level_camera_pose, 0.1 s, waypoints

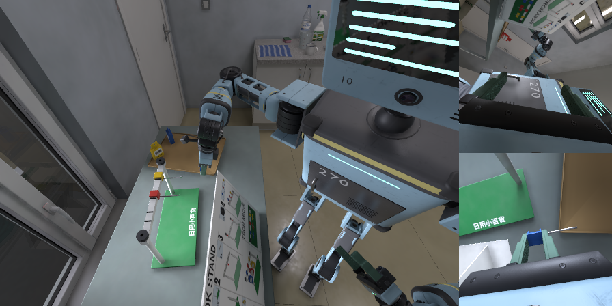R -124 638 550, -22 98 0, -4 -1 100, 26. L 325 638 218, -62 -28 73, -13 -89 -45, 110. Base. Camera 773, -2 71 71, 100 3 0
R469659387478598500496499600026 L581660305438472573487411455110 B500500500

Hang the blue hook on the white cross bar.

R466649370480598509543500590000 L581659304438472573488411456110
